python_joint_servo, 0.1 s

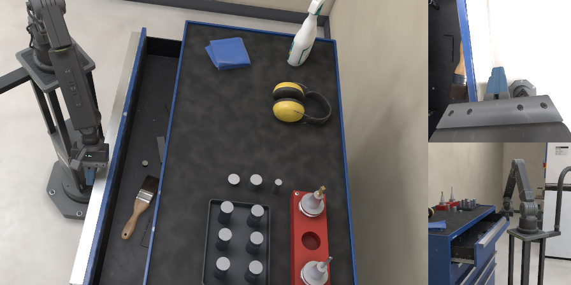R joints 14 32 113 108 -15 93, 428 -142 881, 41 -36 -84, -65 -76 1, 0. Camera 1051 -367 2084, -35 41 -84, 65 76 10
arm.servo_j([0.252, 0.556, 1.975, 1.889, -0.269, 1.627])
arm.gripper.move(0.000)

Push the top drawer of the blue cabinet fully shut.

arm.servo_j([0.184, 0.586, 1.921, 1.911, -0.245, 1.601])
